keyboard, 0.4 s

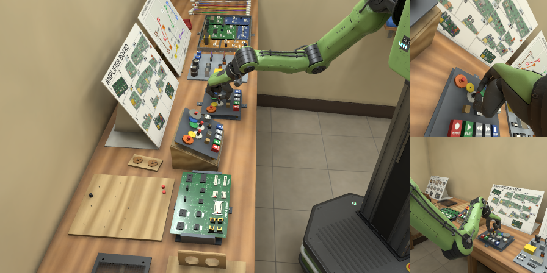R 34 850 1238, 7 98 16, -92 0 38, 0, tips 18 35 106, 19 55 108, 7 44 68, -10 42 60. Base. Camera 894, -1 64 77, 100 2 0

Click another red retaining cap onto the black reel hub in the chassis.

> a1 f6 w1 q1
